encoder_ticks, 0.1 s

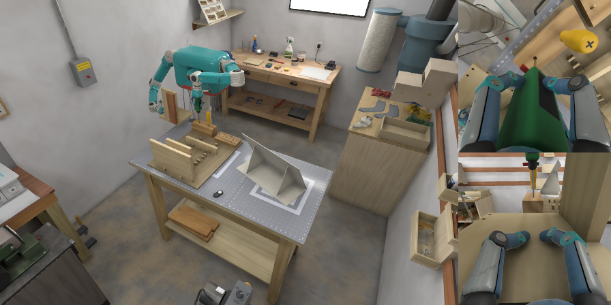R joints 11 37 -42 94 134 -50 31, 337 -81 1030, 3 100 -4, 70 -4 -71, 22, tips 0 -18 123, 18 0 123, 0 18 122, -18 0 123. L joints 86 63 -77 131 95 -82 -3, 336 189 1193, 3 -2 -100, -3 100 -2, 35, tips 0 23 121, 24 0 121, 0 -26 122, -24 0 121. Torso joints 654. Base. Camera 1671 1226 2123, -67 -39 -63, -50 86 0
2178,2474,1569,3112,3570,1476,2398,22,0,-18,123,18,0,123,0,18,122,-18,0,123,3027,2766,1177,3541,3126,1121,2018,35,0,23,121,24,0,121,0,-26,122,-24,0,121,654,0,0,2048

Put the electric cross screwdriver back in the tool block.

2174,2470,1574,3110,3575,1469,2386,7,0,11,103,-24,-3,82,1,-23,84,23,-3,82,3022,2765,1174,3544,3118,1124,2020,20,0,-6,102,-17,0,90,0,17,90,17,-2,89,655,0,0,2048
